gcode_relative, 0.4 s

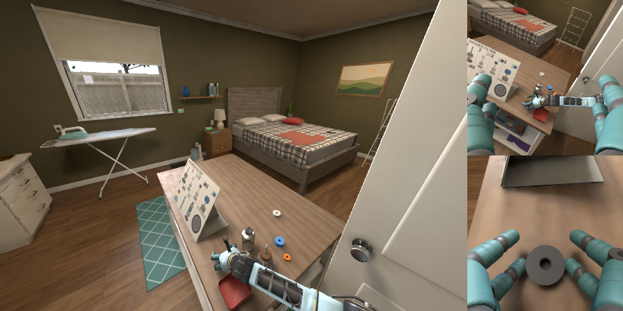R 560 -186 830, 75 8 -66, 10 -100 0, 54, tips 19 -35 131, 19 34 131, -19 30 130, -19 -29 130. L 379 183 1380, 41 -87 -27, -83 -48 28, 112, tips 19 66 131, 19 -66 131, -19 -66 131, -19 66 131. Base. Camera 136 -39 1517, 82 -39 -42, -43 -90 0

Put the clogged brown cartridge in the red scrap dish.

T1 G91 G1 X-0.8 Y-1.0 Z14.2 A0.0 B0.0 C0.0 S56.4
T1 M100 (middle) 0.0 5.0 1.1
T1 M100 (ring) 0.0 -5.4 1.2
